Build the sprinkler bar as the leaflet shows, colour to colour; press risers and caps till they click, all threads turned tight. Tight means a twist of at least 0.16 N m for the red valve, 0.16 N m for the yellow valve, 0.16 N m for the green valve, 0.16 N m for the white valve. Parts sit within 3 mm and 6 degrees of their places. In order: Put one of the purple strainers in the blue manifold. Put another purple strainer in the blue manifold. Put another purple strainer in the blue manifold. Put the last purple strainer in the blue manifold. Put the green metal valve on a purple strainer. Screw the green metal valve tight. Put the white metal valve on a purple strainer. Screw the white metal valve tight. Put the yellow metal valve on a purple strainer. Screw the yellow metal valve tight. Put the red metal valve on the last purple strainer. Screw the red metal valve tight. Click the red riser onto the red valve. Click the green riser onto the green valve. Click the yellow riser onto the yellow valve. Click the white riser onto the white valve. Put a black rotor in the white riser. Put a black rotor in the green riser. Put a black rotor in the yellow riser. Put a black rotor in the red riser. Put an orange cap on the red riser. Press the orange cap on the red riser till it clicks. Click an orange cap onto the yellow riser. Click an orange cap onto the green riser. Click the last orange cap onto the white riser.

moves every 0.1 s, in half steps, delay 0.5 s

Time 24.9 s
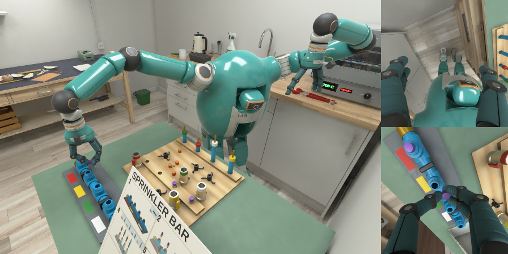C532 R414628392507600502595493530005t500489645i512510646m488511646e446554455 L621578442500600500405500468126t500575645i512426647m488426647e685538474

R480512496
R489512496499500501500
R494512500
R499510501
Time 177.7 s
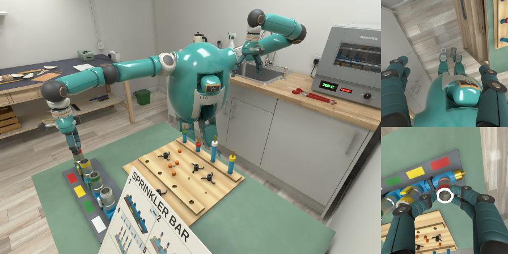C532 R396627408500600500470500595022t500479645i512518645m488519646e413577480 L577578495500600500406500467126t500575645i512426647m488426647e641538528

R499498501t500515495i500490497m500488496
R499496501500500500500t500505499i500497499m500496499
R500494503t500499500i500501500m500501500
R500494500500496500500t500498500i500502500m500502500
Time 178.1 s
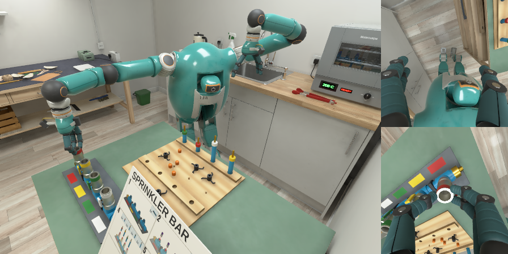C532 R396627408500600500482500598022t500479645i512518645m488519646e413577481 L577578495500600500406500467126t500575645i512426647m488426647e641538528

R500494500500470500500t500498499i500503500m500503500
R501498501500440500500t500497499i500504500m500504500
R500500500500416500500t500495500i500506501m500506500
R500500500500398500500t500495500
R501500499500392500500t500498501i500504501m500503500
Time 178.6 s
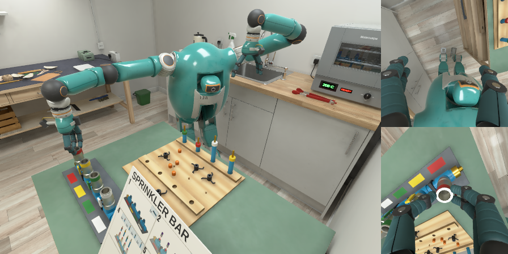C532 R396626408500600500481500598026t500476646i512519646m488520647e413576480 L577578495500600500406500467126t500575645i512426647m488426647e641538528

R500500500500392500500
R500500500499392499500i500502500
R500500500500390500500
R500500500500392500500
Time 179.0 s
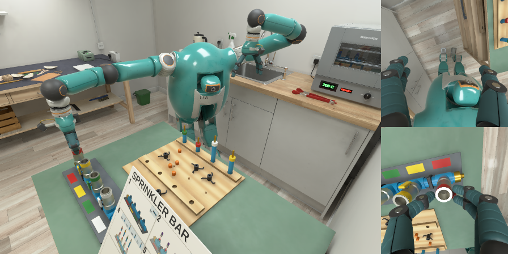C532 R396626408500600500429500570036t500472645i512524646m488526647e413576480 L577578495500600500406500467126t500575645i512426647m488426647e641538528

R501500499500390500500e501492501
R500500500500390500500
R500500500500390500500
R500500500499392499500
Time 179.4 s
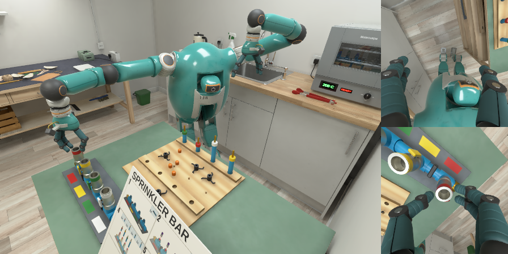C532 R396626408500600500400500506038t500471646i512526647m488527647e413577480 L577578495500600500406500467126t500575645i512426647m488426647e641538528

R500500500500392500500
R500500500499390501500
R500500500500392500500
R499500501500392500500
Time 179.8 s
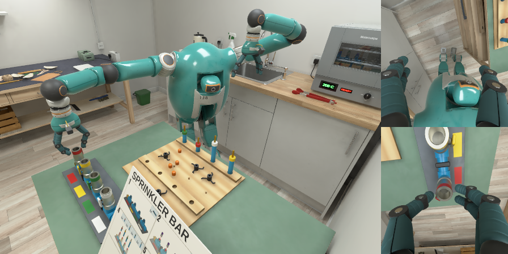C532 R396626408500600501429501430038t500472646i512527647m488527647e413576480 L577578495500600500406500467126t500575645i512426647m488426647e641538528

R500500500500392500500
R500500500500390500500
R500500500500390500500
R500500500500390500500e498492504
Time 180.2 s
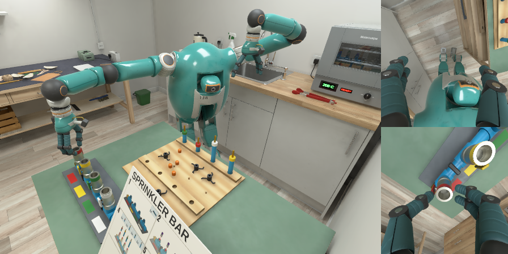C532 R396626408500600500504500400038t500472646i512527647m488527647e413576480 L577578495500600500406500467126t500575645i512426647m488426647e641538528

R500500500499392501500
R500500500500390500500
R500498500500390500500
R500500500500392500500
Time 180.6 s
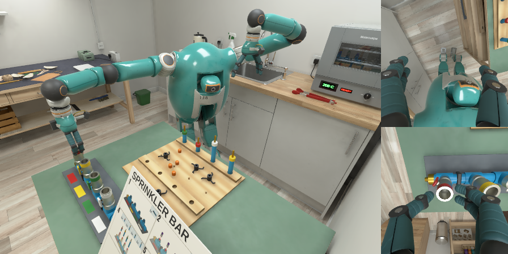C532 R396626408500600500576500435038t500472646i512527647m488527647e413576480 L577578495500600500406500467126t500575645i512426647m488426647e641538528

R500500500500394500500
R500502500500408500500
R500504500500426500500
R500504500500458500500
